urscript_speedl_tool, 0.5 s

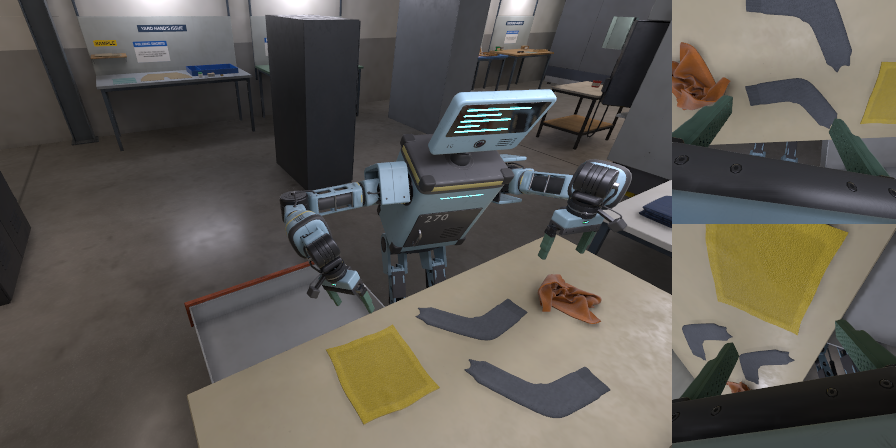R 66 742 722, 42 91 -3, -74 37 56, 110. L 613 552 742, 0 100 0, -97 0 -23, 110. Base. Camera 1756, 1 54 84, 100 -2 0

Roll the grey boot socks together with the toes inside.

speedl(in_tool([-0.004, -0.011, 0.013, -0.02, 0.01, 0.00]), a=5) # right
rq_move(21) # right
speedl(in_tool([0.007, -0.006, 0.015, 0.00, 0.01, -0.01]), a=5) # left
rq_move(23) # left
set_base([0.000, 0.000, 0.000])
